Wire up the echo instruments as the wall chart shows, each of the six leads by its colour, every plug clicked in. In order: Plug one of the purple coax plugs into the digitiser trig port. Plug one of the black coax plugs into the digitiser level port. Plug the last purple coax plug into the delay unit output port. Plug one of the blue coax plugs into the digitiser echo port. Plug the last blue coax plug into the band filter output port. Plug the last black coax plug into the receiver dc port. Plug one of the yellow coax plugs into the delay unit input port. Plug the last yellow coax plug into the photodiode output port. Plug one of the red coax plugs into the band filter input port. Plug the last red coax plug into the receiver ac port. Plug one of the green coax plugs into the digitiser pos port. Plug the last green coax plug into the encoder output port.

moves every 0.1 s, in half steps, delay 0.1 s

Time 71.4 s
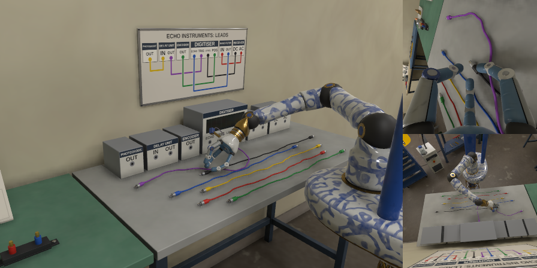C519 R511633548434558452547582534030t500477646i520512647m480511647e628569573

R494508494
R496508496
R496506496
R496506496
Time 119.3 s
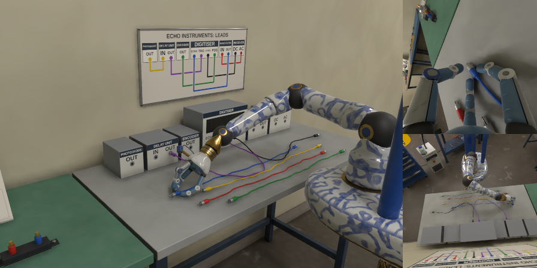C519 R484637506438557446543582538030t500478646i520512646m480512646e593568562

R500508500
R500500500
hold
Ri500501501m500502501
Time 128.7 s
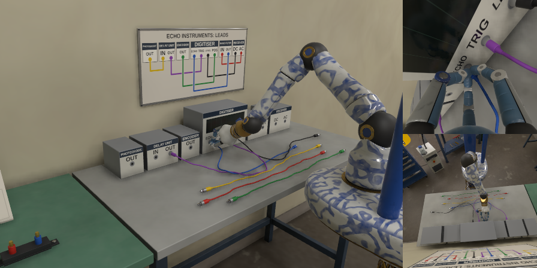C519 R517628598445553565534585459002t500496644i510502645m489502644e599529550

Rt500490502i501504501m499504501
Rt500488503i504506502m496506502
Ri505507502m496507503
Ri505508502m496507502
R506496494t500495500i507508501m495508501
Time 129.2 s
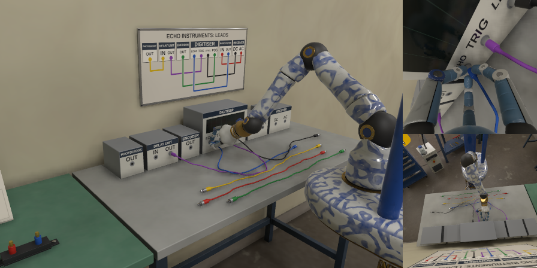C519 R517628598445553565535585459016t500484646i514507646m485507647e599529549

R513490483t500493500i506504500m495505500
R523476473500504500500i504501500m496502500
R529458467500512500500m498500500
R537444468500520500500i500499500
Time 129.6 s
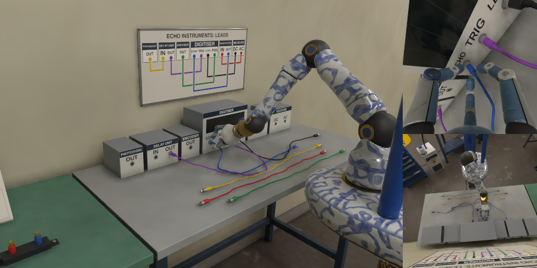C519 R521625594447553566534585458030t500477646i520512647m480512647e601523545

R549440476498528498500
R564452493494534496500
R577474515490536494500
R584492532488536493500
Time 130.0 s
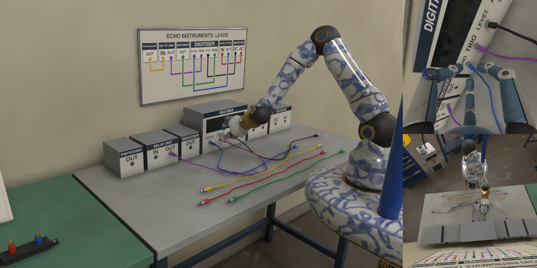C519 R533614590462556574525583450030t500477646i520511647m480512647e605512535

R588502542488536493500
R590504546486536495500
R588506546486536497500
R590506546486536497500
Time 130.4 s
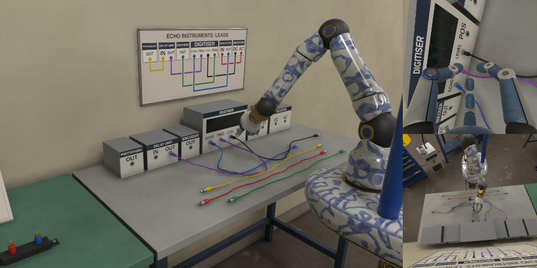C519 R553615599484565575513576437030t500477646i520511647m480512647e609509534

R590506546486536497500
R588506546486536499500t500505500i495497500m506497500
R588508546486536501500t500511500i490494500m510494500
R590508546484534501500t500509500i492496499m508495499
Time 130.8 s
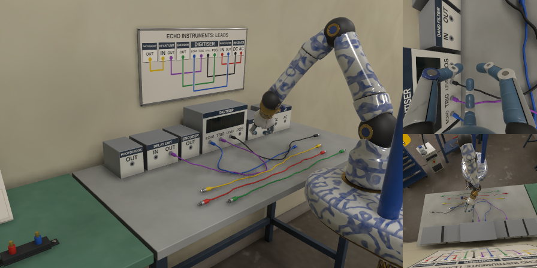C519 R573617609504572569495569428026t500479647i518510647m482511647e614509536

R588508546486534501500t500504498i493496497m507496497
R588506546486534503500t500501500i498499500m502498500
R590506548486536505500t500502499i497498499m503498499
R590508548486534505500t500508497i491495495m509495495
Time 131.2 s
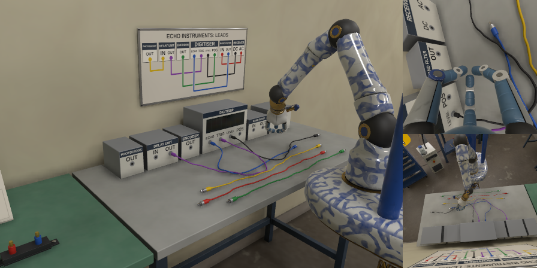C519 R593619618519580557474560424010t500486646i511506646m489506646e621511541

R588514548486532505500t500500501i499500501m501500501
R584524548486530507500t500499500i499500500m501500500
R574538547484524509500t500503499i494497497m507497497
R558548541484516511500t500500501i500499500m501500500
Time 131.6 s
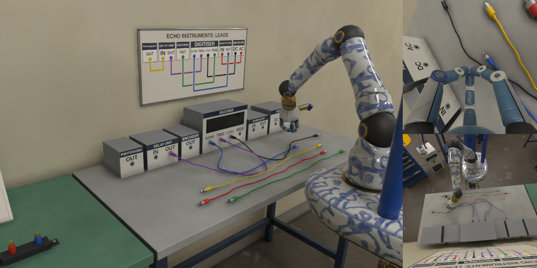C519 R612623628527587542454550427004t500488645i508505645m492505646e629518550

R538552532486508509500t500504499i495497498m505497498
R523548523490502506500t500499502i503502502m497502502
R513538517494500506500
R509524512496500504500t500499501
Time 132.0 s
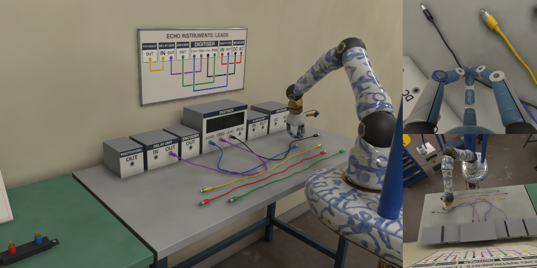C519 R620634635523592532447539425002t500490646i508504646m493504646e635528558

hold
hold
hold
hold
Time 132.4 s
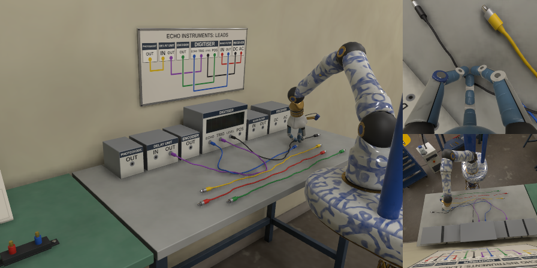C519 R621636636522593531446538424005t500489647i510505646m491505647e636529559

R498502500
R496504500
R498508500
R500508500
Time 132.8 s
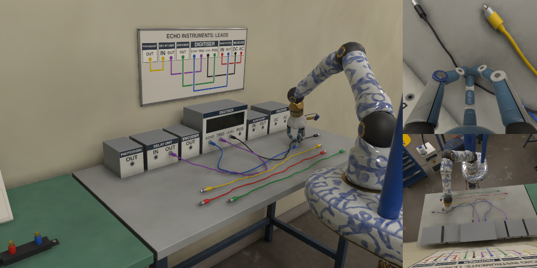C519 R620637636522593531446538424005t500489647i510505646m491505647e635529559

R500508500
R500508500
R500510500
R500510500
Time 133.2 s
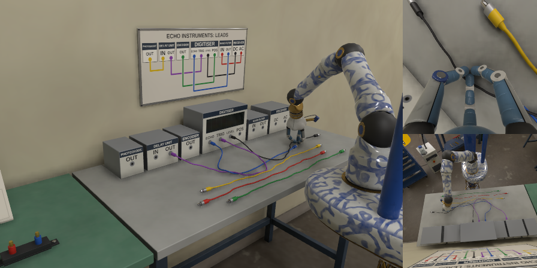C519 R620639636522593531446538424005t500489647i510505646m491505647e635530560

R500500500
Rm499502501
hold
hold
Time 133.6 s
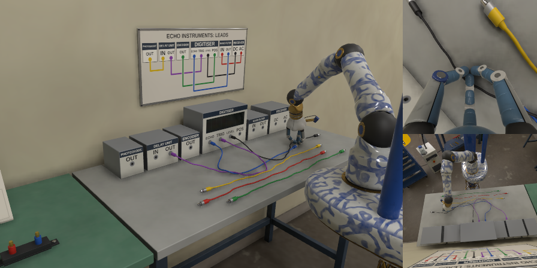C519 R620639636522593531446538424005t500489647i510505646m491505646e635530560

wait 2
R492498500m498502500
R484498501m498502501
R476498499m499501500
R470498499500500502500
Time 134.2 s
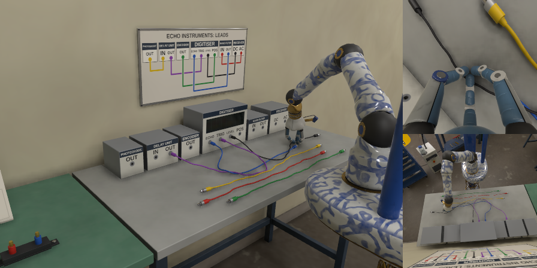C519 R618639636522593531446538424006t500489647i510505646m490506647e633531560

R464498498m500499500
R462498496
R462498492
R461498490
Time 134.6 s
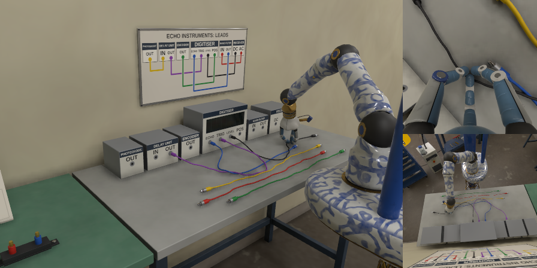C519 R610639635521593531446537424006t500489647i510505646m490505646e629531560

R463500490
R463500490
R461500490
R463498490
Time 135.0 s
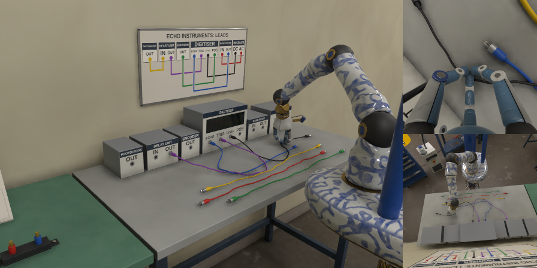C519 R602639633521593531446537424006t500489647i510505646m490505646e625532560

R468498491
R474498493t500497500i502502500m498502500
R484488495504500496500t500491500i507505500m493505500
R496476494510500494500t500488500i510506500m490506500
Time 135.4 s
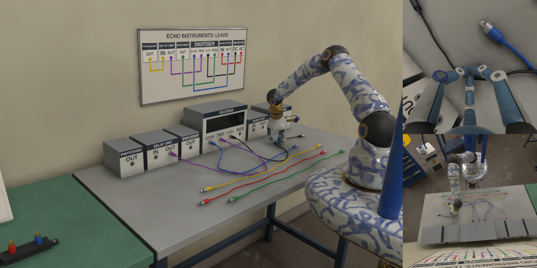C519 R595638631522593531446538425008t500488647i510506646m489506646e621531559

R507470486516504489500t500491500
R515472475519506485500
R520480463523508483500
R528488455525510481500
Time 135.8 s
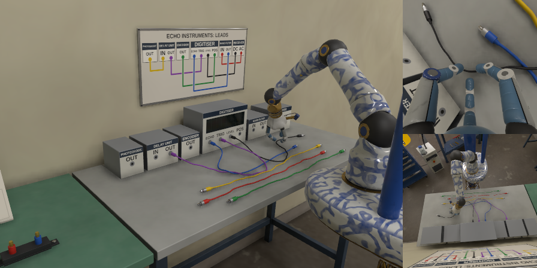C519 R597632628531586541448552432029t500477647i519511646m480511646e614524552

R532492450525512479500
R530496453523514477500
R526500459523512479500
R519504469521508481500
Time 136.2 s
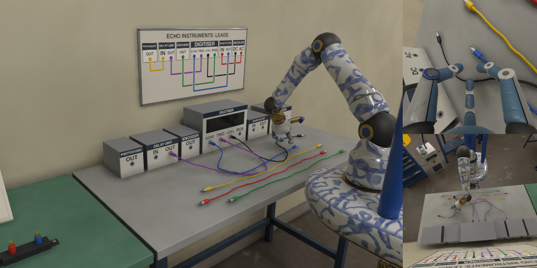C519 R604630618547571553452570447030t500477647i520511646m480511647e604521545

R511510481517506483500
R504514492511502485500
R500508498508500492500
hold
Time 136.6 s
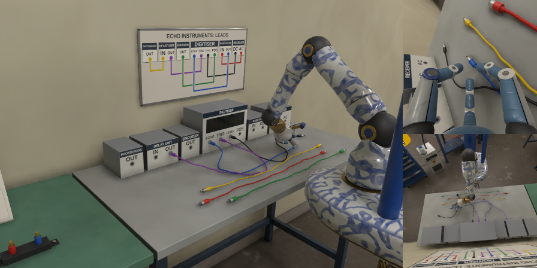C519 R607632614555559559459581457030t500477647i520512646m480511647e598525545

hold
hold
hold
R502502504
R506502508
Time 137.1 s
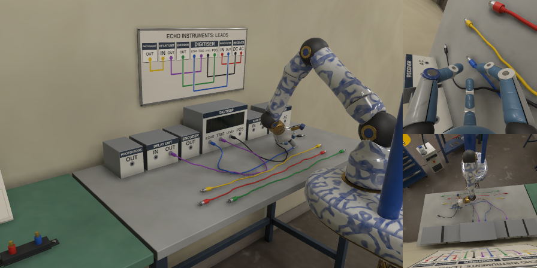C519 R607632615556558559460581458030t500477647i520512646m480511647e598525546

R508502508
R506502506
R506502508
R506502508
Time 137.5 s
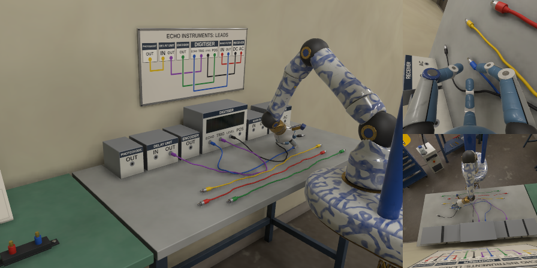C519 R608633616556558559460581458030t500477647i520512646m480511647e598526546

R506502506498498498500
R506502506
R508502508500500500500
R508504508
